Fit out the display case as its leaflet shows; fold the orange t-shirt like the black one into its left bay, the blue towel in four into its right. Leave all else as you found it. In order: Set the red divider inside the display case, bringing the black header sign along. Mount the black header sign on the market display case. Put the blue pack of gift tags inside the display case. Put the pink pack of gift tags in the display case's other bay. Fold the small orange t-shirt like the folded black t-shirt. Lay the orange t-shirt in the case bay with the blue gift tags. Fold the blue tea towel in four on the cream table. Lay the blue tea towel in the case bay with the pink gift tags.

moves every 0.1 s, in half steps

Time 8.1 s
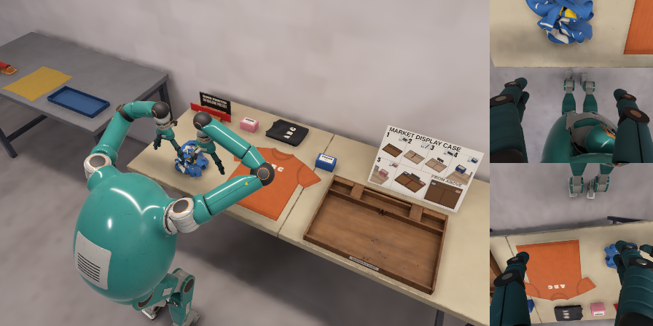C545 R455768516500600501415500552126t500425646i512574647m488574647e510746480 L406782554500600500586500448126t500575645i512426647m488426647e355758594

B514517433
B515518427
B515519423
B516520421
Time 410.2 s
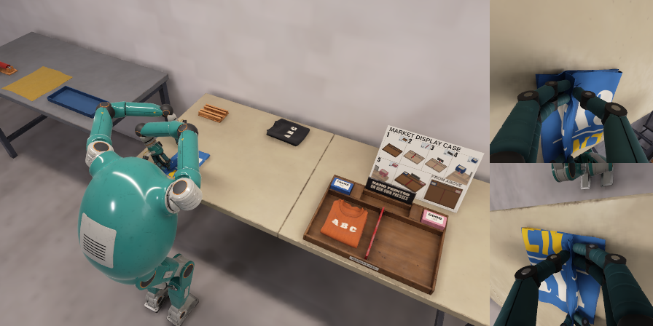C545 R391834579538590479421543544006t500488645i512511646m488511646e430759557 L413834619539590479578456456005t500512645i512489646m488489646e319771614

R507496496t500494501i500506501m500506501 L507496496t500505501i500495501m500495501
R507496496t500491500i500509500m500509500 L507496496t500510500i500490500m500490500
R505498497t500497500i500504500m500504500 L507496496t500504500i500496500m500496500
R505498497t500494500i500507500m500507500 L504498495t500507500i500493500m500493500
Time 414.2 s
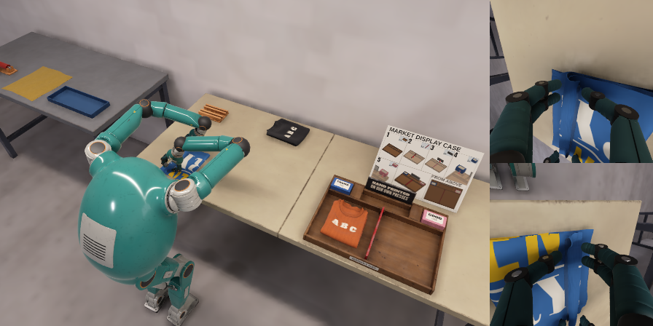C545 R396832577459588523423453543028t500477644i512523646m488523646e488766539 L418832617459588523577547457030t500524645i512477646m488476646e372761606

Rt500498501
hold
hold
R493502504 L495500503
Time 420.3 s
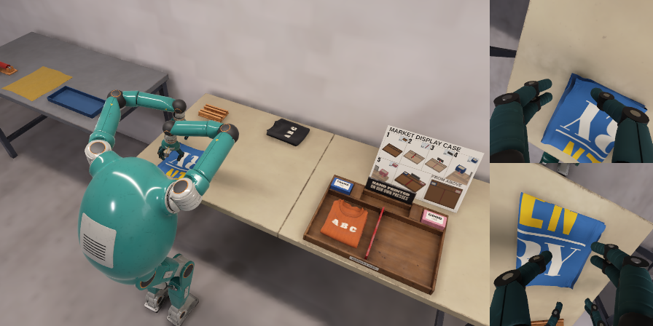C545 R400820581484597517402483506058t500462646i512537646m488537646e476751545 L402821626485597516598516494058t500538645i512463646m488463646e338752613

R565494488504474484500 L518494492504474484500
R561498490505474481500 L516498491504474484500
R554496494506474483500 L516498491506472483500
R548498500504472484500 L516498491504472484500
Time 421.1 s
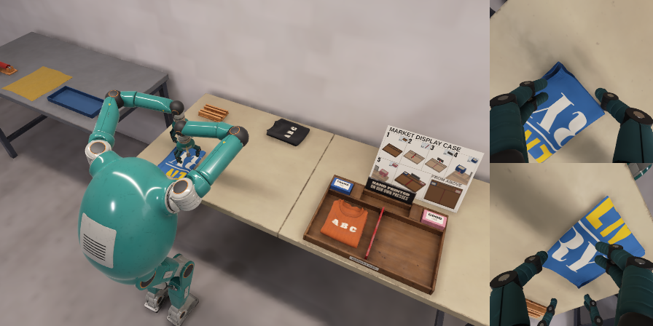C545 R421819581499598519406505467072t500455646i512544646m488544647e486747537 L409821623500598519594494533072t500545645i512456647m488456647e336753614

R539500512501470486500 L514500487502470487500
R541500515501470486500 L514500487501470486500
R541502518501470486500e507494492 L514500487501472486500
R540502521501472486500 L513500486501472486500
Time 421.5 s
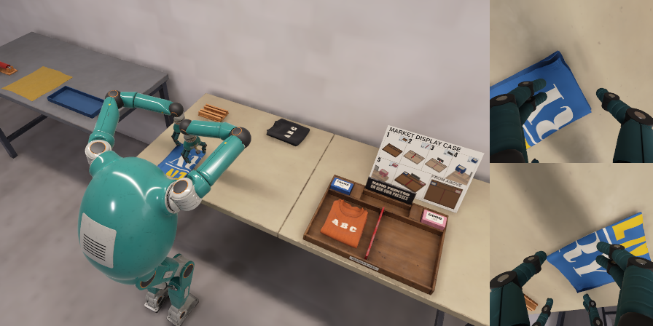C545 R431819585505598521418516445076t500453646i512546646m488546646e489747535 L412820620506598521582483555076t500547645i512454646m488454646e336753614

R538500522501472486500 L513500486501470486500
R537502525501470486500 L512502484499470487500
R537502527501470486500 L513500483499472487500
R536504530501472486500 L513500483502472487500
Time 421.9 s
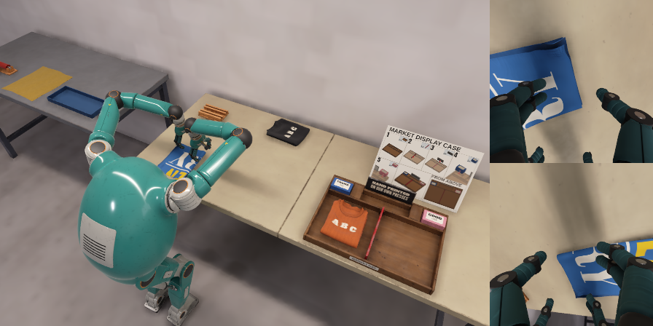C545 R439820590511597523434524429076t500453646i512546646m488546646e490747533 L415821617511597523566475571076t500547645i512454646m488454646e336753614

R535504533501472486500 L514500485502470487500e509496499
R532504535501470486500e498500501 L513500483501470486500e508492498
R526502533502472487500 L512500484501474486500e506498499
R515498521502484492500 L508498491500484493500
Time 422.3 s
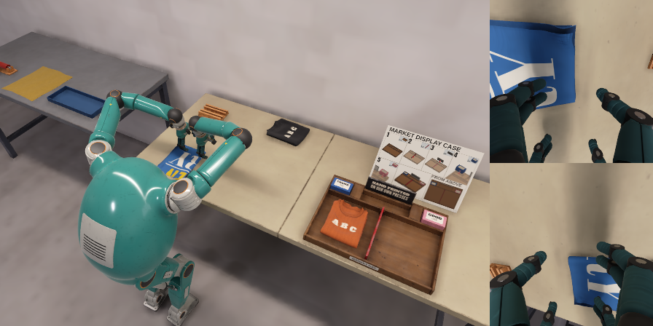C545 R446820598515595527453530417076t500453646i512546646m488546646e490747534 L418820613516595527547469582076t500547645i512454646m488454646e337752613

R506502506501494497500 L502502496499494498500
hold
hold
hold
hold
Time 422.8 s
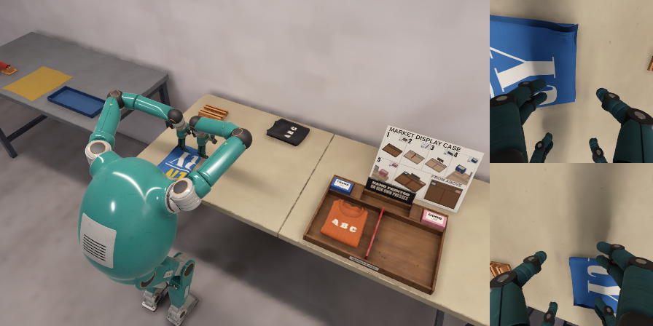C545 R446820598515595527454531417076t500453646i512546646m488546646e490748534 L418821613516595527546469583076t500547645i512454646m488454646e338753614

B497501500
B488504500
B476509500
B463513501
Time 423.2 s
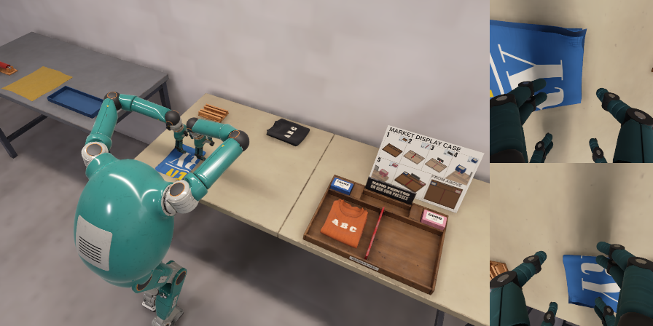C545 R441821594515595527454530417076t500453646i512546646m488546646e486748530 L413821609515595527546469583076t500547645i512454646m488454646e334753610

R494496497 B453517501
B446519501
B442521500
B441521500
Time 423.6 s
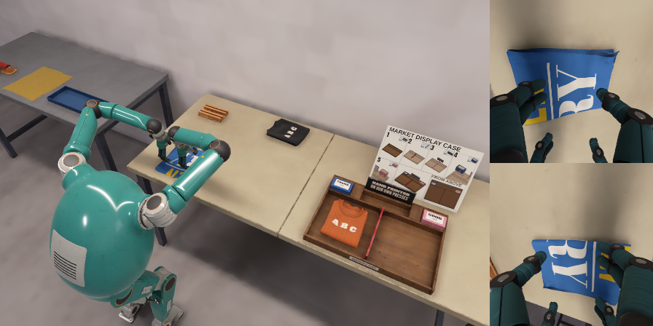C545 R421821577515595527454531417076t500453646i512546646m488546646e468748515 L394821592516595527546469583076t500547645i512454646m488454646e315753594

B443520501
B449518501
B457515500
B467512500
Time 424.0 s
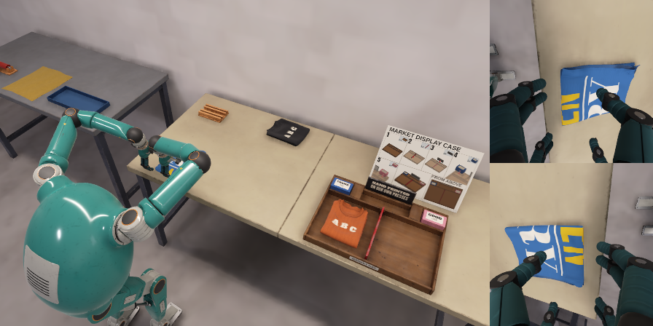C545 R403820562515595527454531417076t500453646i512546646m488546646e450748499 L376820577516595527546469583076t500547645i512454646m488454646e297753578

B478508501
B490503500
hold
hold
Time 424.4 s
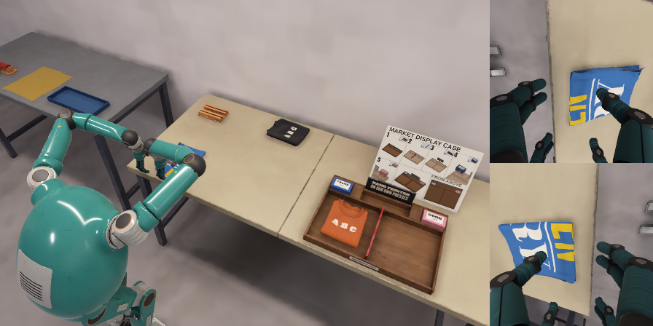C545 R401821559515595527454531417076t500453646i512546646m488546646e445748495 L373821574516595527546469583076t500547645i512454646m488454646e292753574

hold
hold
hold
hold
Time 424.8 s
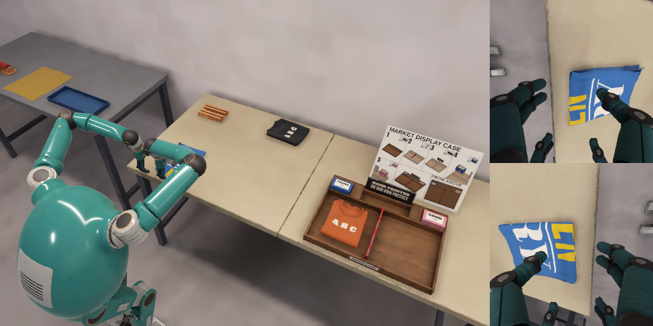C545 R401820559515595527454531417076t500453646i512546646m488546646e445748495 L373821574516595527546469583076t500547645i512454646m488454646e293753574

hold
R504524500t500493500i500508500m500507500 L508524498t500507500i500492500m500492500
R510548497t500492500m500508500 L516546495498500501500t500508500
R512554497498500501500 L516554495
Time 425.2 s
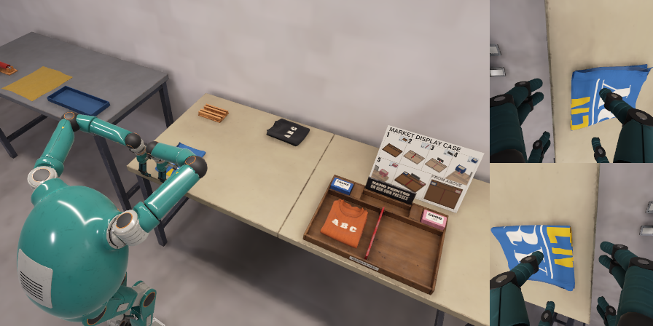C545 R402827559515595527454530417088t500447646i512552646m488552647e446751495 L375827574515595526546470583088t500553645i512448647m488448647e295756575

R511548498 L514548496
R506542499 L508542498498500501500
R502536499 L503536498
R500530500498500501500 L502530499
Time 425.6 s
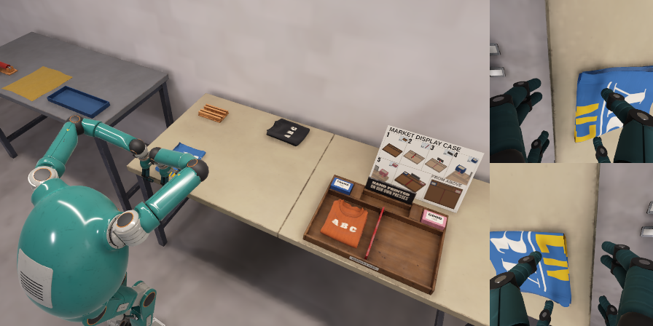C545 R403836559514595526454530416091t500445646i512553646m488554646e447756496 L377836573514596525546471584091t500555645i512447646m488447646e298761575

R500524500 L502524499
R500520500 L500520500
R500518500 L500518500
R500516500 L500516500
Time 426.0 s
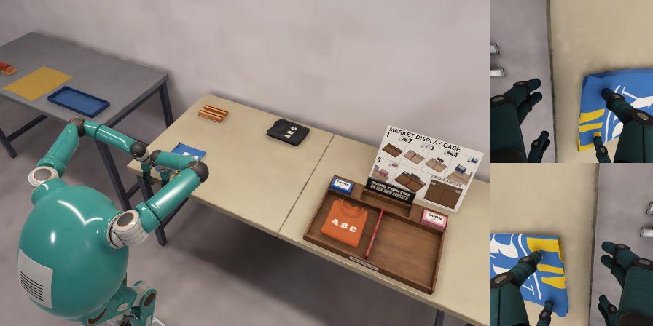C545 R403840559514596525454529416091t500445646i512553646m488554646e446759497 L377840573514596525546471584091t500555645i512447646m488447646e299764575

R500512500 L500512500
hold
hold
hold
R499502498502500499500t500502500i500498500m500498500e498492501 L499502498t500495500i500502500m500502500e502492499
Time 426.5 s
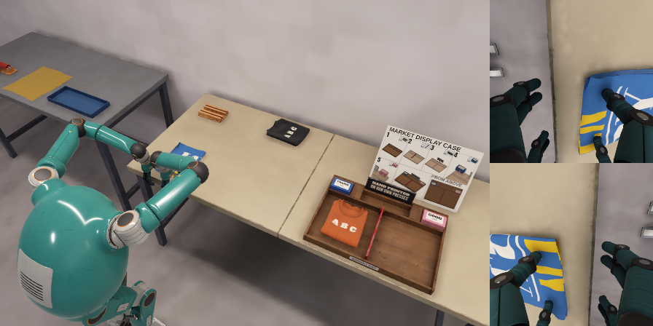C545 R403841559514596526454529416091t500445646i512553646m488554646e446760497 L377841573515596526546471584091t500555645i512447646m488447646e299765575

R497502495t500505500i500495500m500495500 L497502495502500499500t500491500i500505500m500505500
R496500493503500498500t500505500i500497500m500498500 L496500493503500498500t500497500i500501500m500501500
R496500493503500498500t500508500i500496500m500496500 L494502494503500498500t500495500i500503500m500503500
R496500493503500498500t500503500i500496500m500496500 L494502494503500498500t500499500i500504500m500504500
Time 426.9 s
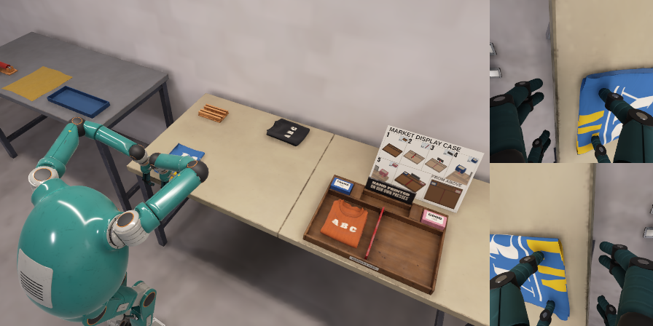C545 R402841558515595528454532417083t500450645i512550646m488550646e446759497 L376841572516595528546468583085t500551645i512449646m488449646e299764575

R496500493505500497500t500502500i500494500m500495500 L496502493503500498500t500497500i500505500m500505500
R496500493505500497500t500502500m500495500 L496502493505500497500t500497500i500505500m500505500
R497500495505500497500i500494500m500495500 L496500493505500497500t500496500i500505500m500505500
R497500495505500497500t500503500m500495500 L496500493505500497500i500505500m500505500
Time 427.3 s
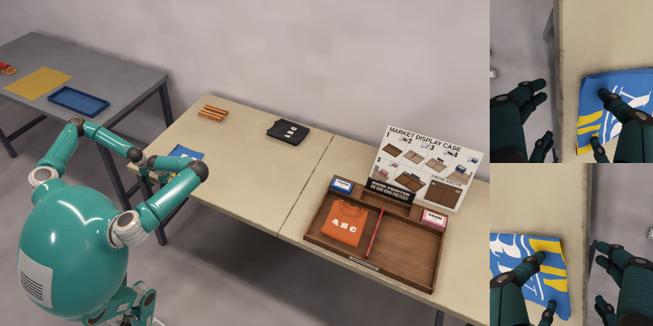C545 R402841556517593532455536418075t500452645i512544646m488545646e446759497 L375841571518593531545464582077t500549645i512455646m488455646e298764576

R496500493505500497500t500503500i500495500m500495500 L496500493505500497500t500493500i500505500m500505500
R496502493505500497500t500504500m500496500 L496500493505500497500t500497500i500505500m500505500
R496502493505500497500t500507500i500495500m500495500 L497500495505500497500t500493500i500505500m500505500
R496502493507500496500t500505500m500496500 L496500493507500496500i500504500m500504500
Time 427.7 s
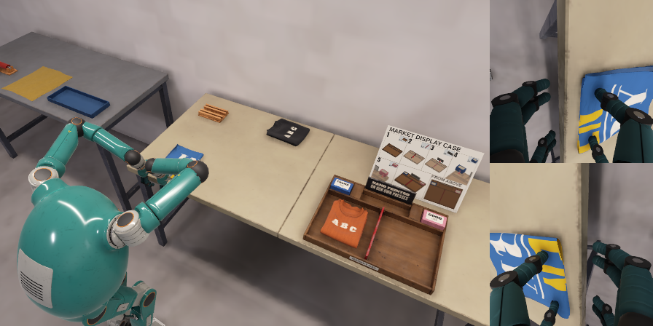C545 R401841555519592535456540420065t500457645i512539646m488539646e446759497 L375841569520592535544460580066t500544645i512461646m488461646e298765576

R496500493507500496500t500505500i500495500m500495500 L496500493507500496500t500495500i500505500m500505500
R496500493507500496500t500505500m500496500 L496502493507500496500t500495500i500504500
R494500494509500495500t500505500i500495500m500495500 L496502493507500496500t500495500i500505500m500505500
R495502491509500495500t500505500m500496500 L495502491509500495500t500495500i500504500m500504500
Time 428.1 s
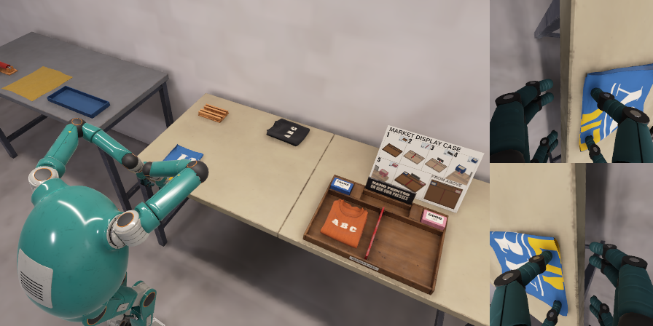C545 R400841554522589540457545422056t500462645i512535646m488535646e446759498 L374842568522589540543455578057t500539645i512465646m488465646e298765576

R495502491509500495500t500505500i500495500m500495500 L495502491510500494500t500495500i500505500m500505500
R496502493510500494500t500505500 L496502493510500494500t500495500
R496500493510500494500t500502500i500499500m500498500 L496502493510500494500t500495500i500505500m500505500
R496502493510500494500t500506499i500496499m500496499 L496502493510500494500t500495500
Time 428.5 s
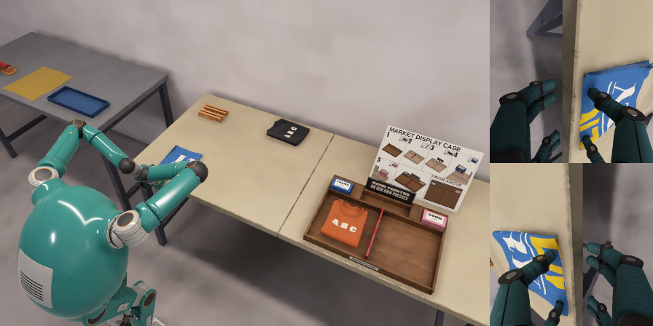C545 R399842552526584547459554426045t500468646i512530646m488530647e445760498 L373842567526584547541446574046t500533645i512470647m488470647e298767576

R496502493512500493500t500505500i500495500m500495500 L496500493512500493500t500495500i500505500m500505500
R495502491514500492500t500505500 L495502491513500495500t500495500e511508498
R495502491514500492500t500502500i500499500m500499500 L495502491514500492500t500498500i500501500m500501500e512508497
R495502491516500491500t500506499i500496500m500496500 L495502491516500491500t500495499i500504499m500504499
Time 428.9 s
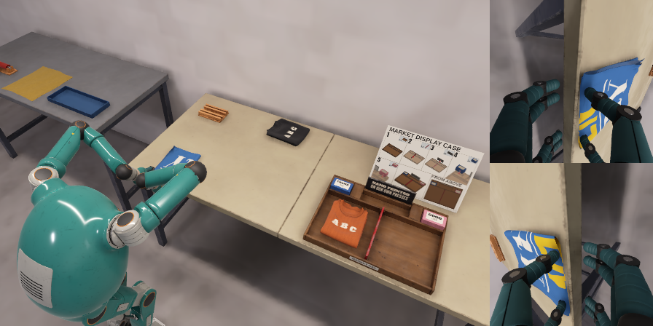C545 R399842550530578555462563432036t500473645i512526646m488526646e444762500 L372842565531578555538437568037t500528646i512475647m488475647e300769575

R494502494516500491500t500501500i500499500m500499500 L496502493516500491500t500499500i500501500m500501500
R495500496510500494500t500504499i500497499m500497499 L500500496510500494500t500496499i500503499m500503499
R499500498t500500501i500499500m500499500 L499500498t500498500i500501500m500501500
Rt500502500i500498500m500498500 Lt500497500
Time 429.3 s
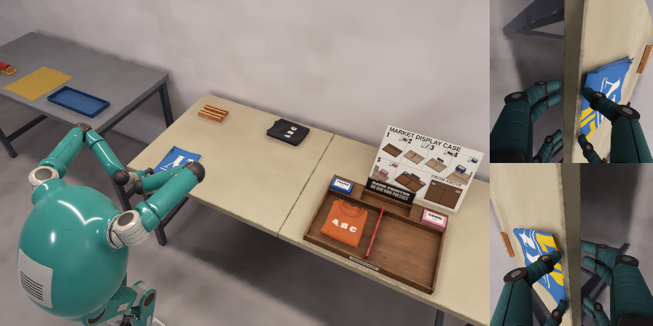C545 R398842550534572561465570437030t500476645i512524646m488524646e442764502 L372842564534572561535430563031t500525645i512477646m488477646e302772575

Rt500506499i500496500m500496500 Lt500495499i500504500m500504500
Rt500501500i500500501m500500501 Lt500499500i500500501m500500501
Rt500498501 Lt500501501
R500498500t500495501i500503501m500503501 Lt500503501i500497500m500497500
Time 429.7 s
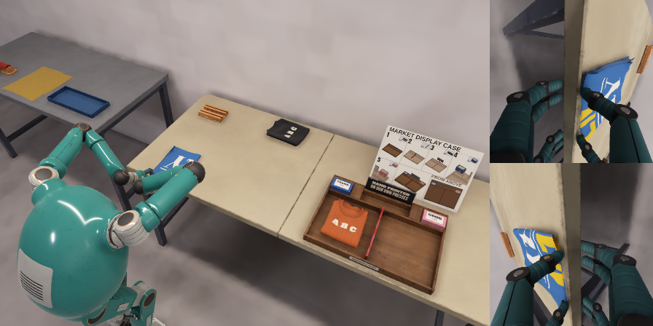C545 R398842550534572561465570437026t500479645i512522646m488522646e442764502 L372842564534572561535430563027t500522645i512478646m488478646e301772575

R501494502502500499500i500502500m500502500 L501494502502500499500i500498500m500498500
R502488503t500497500i500503500m500502500 L502488503t500503500i500497500m500497500
R503488505497500502500t500497500i500503500m500503500 L503488505497500502500t500504500i500497500m500497500
R505488509490500506500 L505490509490500506500i500497500m500497500
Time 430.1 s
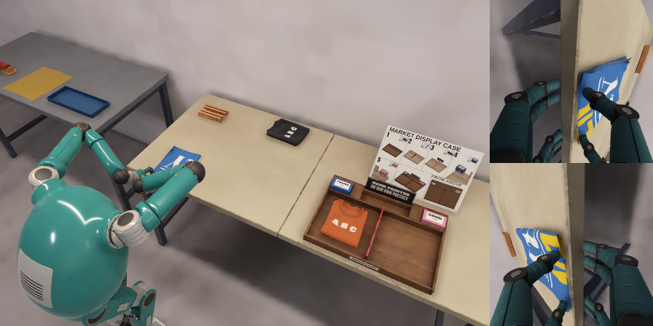C545 R398840550534572561465569437034t500474646i512525647m488525647e442763501 L372840565534572561535431563034t500526645i512475647m488475647e301771575

R506492510484500509500t500496500i500504500m500505500 L505492509486500508500t500504500i500496500m500496500
R506496510483500510500i500503500m500503500 L505496509486500508500
R506498510483500510500t500494500i500506500m500506500 L505500509486500508500t500504500i500496500m500496500
R506498510483500510500t500497500i500503500m500502500 L505498509488500507500i500497500m500497500
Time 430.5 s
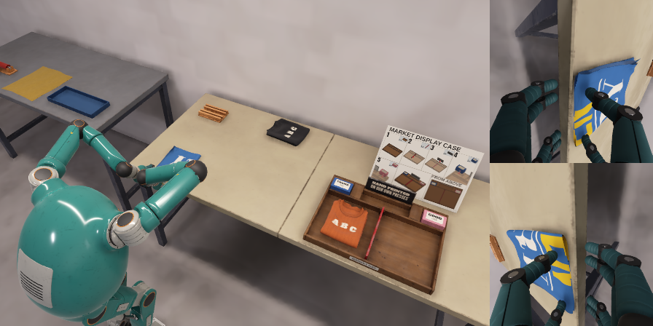C545 R399839552528581551461559429043t500469646i512529647m488529647e445759498 L373839567529580553539440570042t500530646i512471647m488471647e299767576

R506500510484500509500t500493500i500507500m500507500 L504498507488500507500t500504500i500495500m500495500e497482499
R508500509486500508500t500498500i500503500m500503500 L504498507488500507500i500497500m500497500
R508500509488500507500t500492500i500508500m500508500 L504498507490500506500t500505500i500495500m500495500
R505500509490500506500t500497500i500503500m500503500 L504500507490500506500t500503500i500497500m500497500
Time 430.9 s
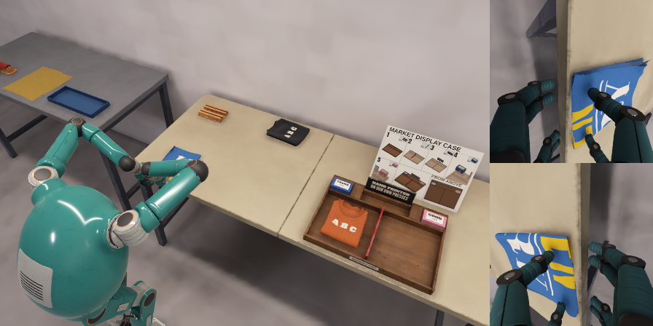C545 R401839554523588542457548423053t500464646i512535647m488535647e446758497 L374839568525586545541448575050t500534645i512467647m488467647e298764575

R501504506491500505500t500495500i500504500m500505500e497494502 L503504505491500505500
R502510503493500504500t500498500 L502510503495500503500t500501500
R501512502495500503500 L501512502497500502500i500499500
R500510500 L500510500497500502500
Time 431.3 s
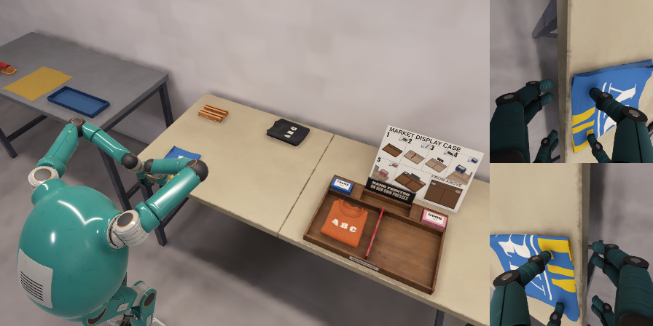C545 R401840555521590537456543421061t500460646i512538647m488539647e446758497 L374840569523588541543453577054t500536645i512465647m488465647e298765576

R500508500498500501500 L500508500
R500506500t500502500i500499500m500498500 L500506500i500501500
R498504497502500499500t500504499i500497499m500497499 L499506498t500496500i500503500m500503500
R497504495503500498500t500503500i500497500 L497504495502500499500t500497500
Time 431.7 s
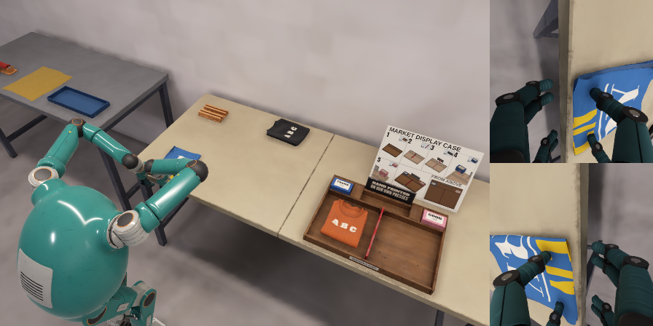C545 R401842555520591537456542421060t500460645i512538647m488538647e446758497 L374842569522589541543454578054t500537645i512465647m488465647e298765576

R497502495505500497500i500498500 L496504493505500497500i500502500m500502500
R498502492505500497500t500506500i500496500m500496500 L496504493505500497500i500502500m500502500
R498502492507500496500t500501500i500499500m500500501 L497504495505500497500
R496502493507500496500t500504499i500497499m500497500 L497502495505500497500t500494499i500504499m500504499
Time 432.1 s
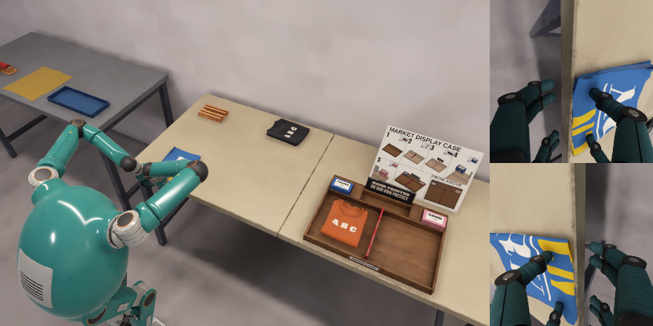C545 R400842554523588541457547423055t500463646i512534647m488535646e446759498 L374842567525586544542450576051t500536646i512468647m488468647e298766576

R496502493507500496500t500503500i500498500m500498500 L497502495507500496500t500495500i500503500m500503500
R497500495507500496500t500502500m500498500 L496502493507500496500t500495500i500504500m500504500
R497502495509500495500t500505500i500496500m500496500 L496502493507500496500t500495500
R497502495509500495500t500505500i500495500m500495500 L497502495507500496500t500497500e504500500
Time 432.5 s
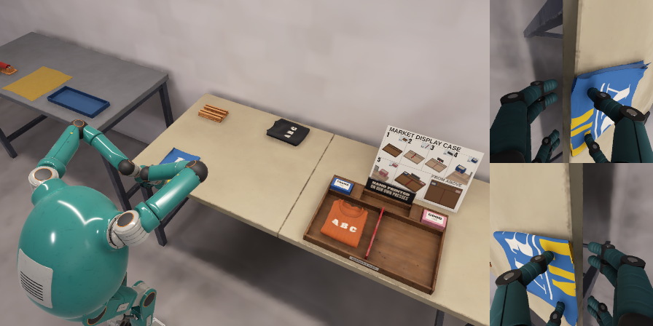C545 R400842552525585545458552425051t500464645i512533646m488533647e445760498 L373842566527583548540445573045t500533646i512471646m488471646e299768576

R496500493509500495500t500505500i500495500m500495500 L497502495507500496500i500502500m500502500
R496502493510500494500t500505500i500495500m500495500 L497502495507500496500t500498500i500501500m500501500
R496502493510500494500t500505500m500496500 L497504495509500495500t500494499i500504500m500504500
R496502493510500494500t500505500i500496500m500495500 L497502495509500495500t500495500
